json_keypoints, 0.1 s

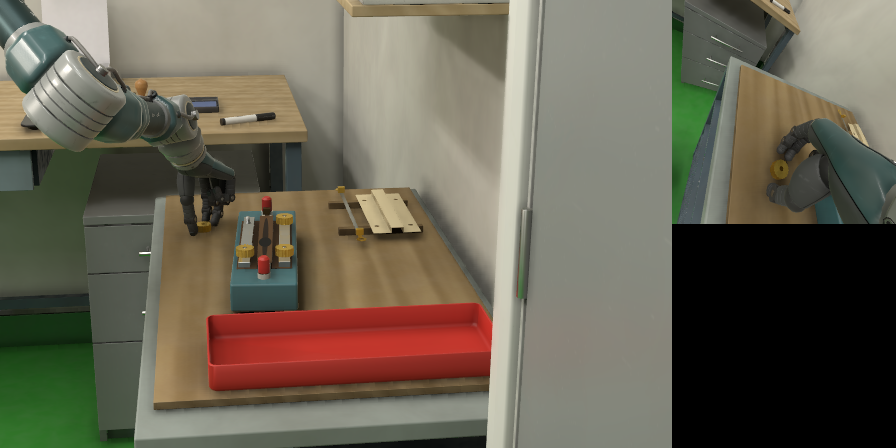R 387 -16 27, 3 -2 -100, 49 87 0, 39, tips 15 18 125, 24 73 125, 6 71 126, -10 40 65, -21 39 59. Base. Camera 415 -1785 623, 10 94 -32, 99 -11 0
{"arm": {"points": [383.7, -14.5, 146.7, 372.4, -42.3, 26.8, 401.2, 9.6, 26.7], "thumb": [15.1, 18.1, 124.6], "index": [23.6, 73.4, 125.2], "middle": [6.1, 71.5, 125.6], "ring": [-9.7, 40.3, 65.2], "little": [-21.0, 39.1, 58.7]}, "base": [0.0, 0.0, 0.000]}

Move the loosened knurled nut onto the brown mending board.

{"arm": {"points": [383.5, -14.8, 144.6, 375.6, -36.8, 24.8, 397.3, 2.5, 24.6], "thumb": [15.6, 30.2, 123.0], "index": [23.6, 69.5, 125.1], "middle": [6.1, 66.8, 124.5], "ring": [-9.7, 40.3, 63.1], "little": [-21.2, 39.3, 56.9]}, "base": [-0.1, -0.1, 0.000]}
